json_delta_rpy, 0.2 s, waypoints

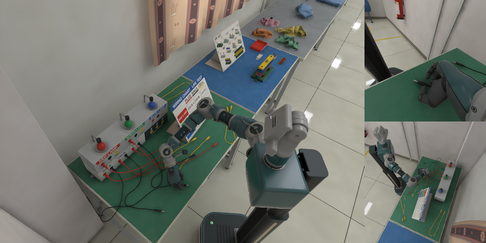R 372 -130 20, -45 0 -89, -3 100 1, 11, tips 17 28 106, 18 65 108, 7 44 74, -10 40 66, -21 39 60. Base. Camera 403 467 1249, 0 -65 -76, -100 -5 5

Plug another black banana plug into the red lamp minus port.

{"arm": {"position": {"x": -1.4, "y": 5.1, "z": -15.3}, "rotation": {"roll": 0.0, "pitch": -0.1, "yaw": 0.0}, "thumb": {"thumb_x": 0.1, "thumb_y": 0.0, "thumb_z": 0.0}, "index": {"index_x": 0.0, "index_y": 0.3, "index_z": -0.4}, "middle": {"middle_x": 0.0, "middle_y": 0.0, "middle_z": 0.1}, "ring": {"ring_x": 0.0, "ring_y": 0.1, "ring_z": -0.1}, "little": {"little_x": 0.4, "little_y": -0.1, "little_z": 0.1}}, "base": {"forward": 0.1, "left": 0.0, "turn_left": 0.0}}
